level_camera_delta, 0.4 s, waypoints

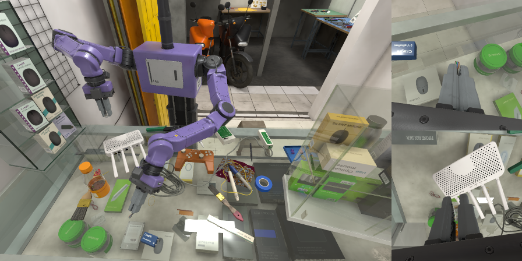R -370 436 597, 4 99 -17, 98 0 19, 11. L -200 568 261, -40 67 -63, -85 0 53, 4. Base. Camera 1608, 0 67 74, 100 1 0

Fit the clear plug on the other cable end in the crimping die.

R500500501500500500489 L522336533494487503497 B500500500
